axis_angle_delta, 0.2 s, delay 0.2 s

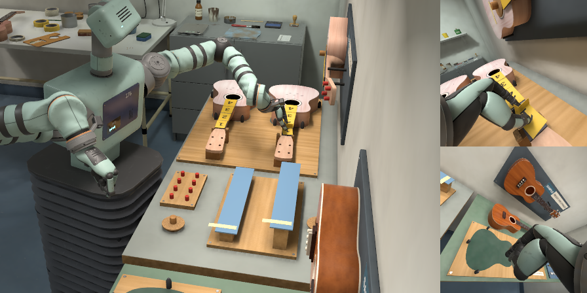R 381 -433 287, 0 0 -100, 97 -25 0, 0, tips 17 37 67, 15 39 104, 5 37 62. L 493 456 91, 45 10 -89, 13 -99 -5, 14, tips 17 -15 105, 14 -44 105, 5 -38 54. Base. Camera 1005 -1164 934, -38 79 -49, 90 44 2

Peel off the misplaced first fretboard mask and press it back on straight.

right position: 0.0 0.0 0.0; thumb: 0.0 0.0 0.0; index: 0.0 0.2 0.1; middle: 0.0 0.0 0.0
left position: 0.4 -0.1 0.3; rotation: -0.31 0.64 0.71 16.0; thumb: 0.1 0.0 0.0; index: 0.0 0.0 0.0
base: 0.0 0.0 0.0
